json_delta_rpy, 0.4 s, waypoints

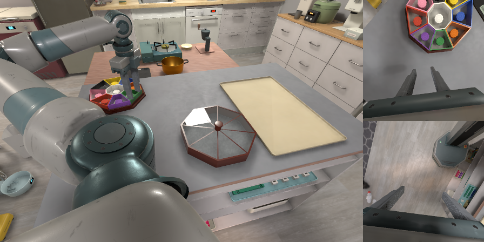R 437 -394 294, 0 0 -100, 0 100 0, 128. L 190 695 127, 0 1 -100, 74 67 0, 48. Base. Head 62 44. Camera 90 73 535, 34 63 -70, 88 -47 0

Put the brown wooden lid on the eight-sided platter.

{"right": {"position": {"x": 0.3, "y": 0.0, "z": -0.3}}, "left": {"position": {"x": 111.8, "y": -128.5, "z": -0.5}, "rotation": {"roll": -0.4, "pitch": -0.3, "yaw": 2.2}}, "base": {"forward": -0.1, "left": 0.1, "turn_left": 0.0}}
